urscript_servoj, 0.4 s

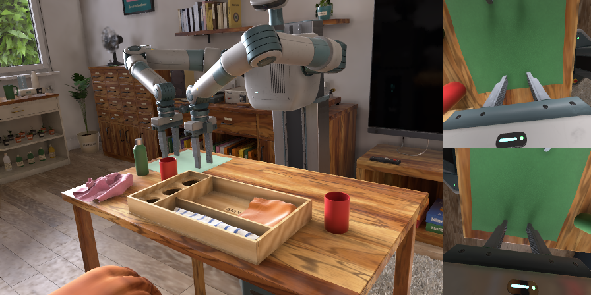R joints 105 52 -124 129 -97 69 -14, 463 -304 18, 0 0 -100, 100 0 0, 54. L joints 101 1 -115 107 93 -62 12, 466 -119 19, 0 0 -100, -100 0 0, 54. Torso joints 604. Base. Camera 1425 802 460, -73 -63 -28, -64 77 -6
servoj([1.8332, 0.9081, -2.1557, 2.2522, -1.6991, 1.2126, -0.2432]) # right
rq_move(147) # right
servoj([1.7575, 0.0223, -2.0037, 1.8610, 1.6292, -1.0745, 0.2137]) # left
rq_move(147) # left
set_torso([0.604])
set_base([0.000, 0.000, 0.0000])

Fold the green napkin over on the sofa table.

servoj([1.8269, 0.9069, -2.1566, 2.2511, -1.7058, 1.2096, -0.2406]) # right
servoj([1.7533, 0.0198, -2.0097, 1.8613, 1.6161, -1.0702, 0.2211]) # left
set_base([0.000, 0.000, -0.0003])
